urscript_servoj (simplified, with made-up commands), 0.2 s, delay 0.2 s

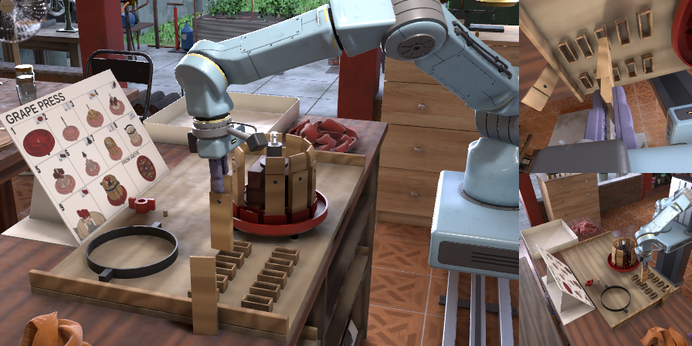R joints -62 55 -53 76 20 90 -13, 536 363 194, -10 2 -99, -12 -99 -1, 8. Torso joints 582. Base. Camera 167 1302 621, 28 -88 -37, -95 -30 0
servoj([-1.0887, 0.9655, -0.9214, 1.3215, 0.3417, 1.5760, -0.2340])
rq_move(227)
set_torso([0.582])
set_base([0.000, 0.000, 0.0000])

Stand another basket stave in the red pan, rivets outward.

servoj([-1.0506, 0.8616, -0.9796, 1.5518, 0.3534, 1.4865, -0.2998])
rq_move(255)
set_base([0.000, 0.000, 0.0001])
